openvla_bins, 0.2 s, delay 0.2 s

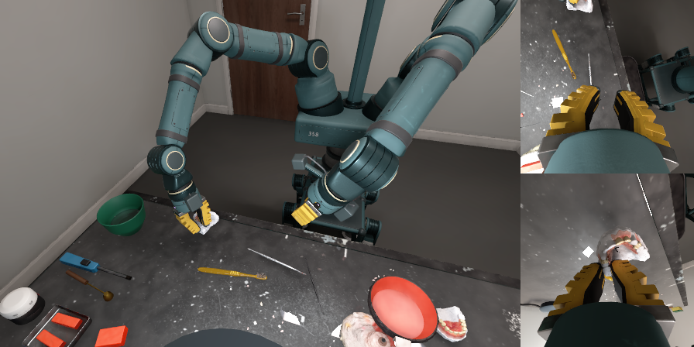R -163 136 690, 29 86 43, 72 -49 48, 7. L 103 80 568, -35 48 80, 65 -49 58, 23. Camera 618, -2 -77 -64

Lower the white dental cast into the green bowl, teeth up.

91 108 120 117 140 151 5 128 128 128 128 128 128 61
